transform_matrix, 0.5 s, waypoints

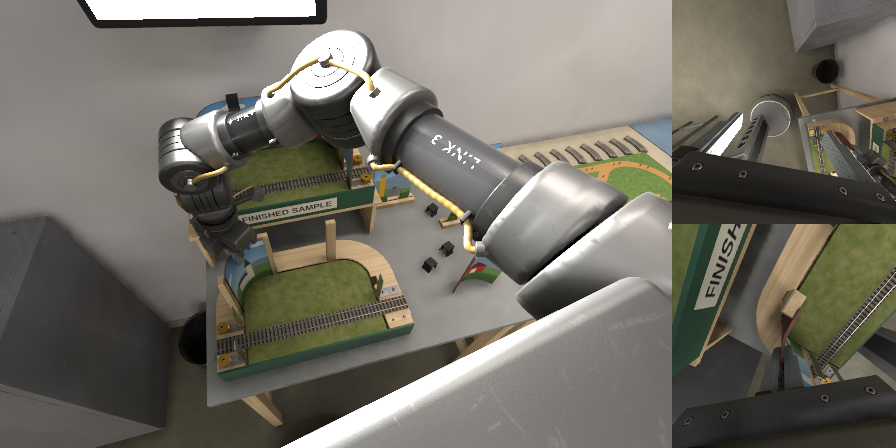R 537 21 186, 0 0 -100, -81 -59 0, 4. L 331 400 498, 0 -1 -100, 82 -57 0, 110. Base. Head -23 52. Camera 119 -29 768, 57 -24 -79, -39 -92 0
right matrix: 0.589 -0.808 -0.003 0.537 -0.808 -0.589 0.003 0.021 -0.004 0.001 -1.000 0.186; gripper: 0.004
left matrix: 0.573 0.820 0.001 0.331 0.820 -0.573 -0.005 0.400 -0.004 0.004 -1.000 0.498; gripper: 0.110
base: 0.000 0.000 0.000
head: -0.403 0.907

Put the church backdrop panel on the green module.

right matrix: 0.589 -0.808 -0.003 0.537 -0.808 -0.589 0.002 0.021 -0.003 0.001 -1.000 0.186; gripper: 0.017
left matrix: 0.573 0.820 0.002 0.331 0.820 -0.573 -0.006 0.400 -0.003 0.005 -1.000 0.497
head: -0.401 0.907
